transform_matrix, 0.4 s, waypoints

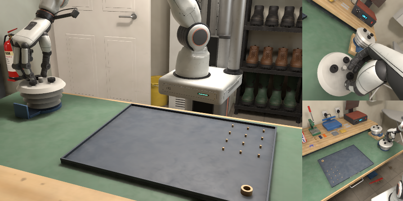R 624 -355 943, 0 0 -100, 100 -6 0, 34, tips 21 39 176, 34 94 178, 9 94 178, -14 57 94, -30 55 84. Base. Camera 1359 528 1263, -81 -46 -36, -50 87 0
matrix: 0.063 0.998 -0.001 0.624 0.998 -0.063 -0.003 -0.355 -0.003 -0.001 -1.000 0.943; gripper: 0.034; thumb: 0.021 0.039 0.176; index: 0.034 0.094 0.178; middle: 0.009 0.094 0.178; ring: -0.014 0.057 0.094; little: -0.030 0.055 0.084
base: 0.000 0.000 0.000

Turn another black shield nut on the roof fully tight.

gripper: 0.024; thumb: 0.021 0.043 0.176; index: 0.034 0.088 0.178; middle: 0.009 0.087 0.178
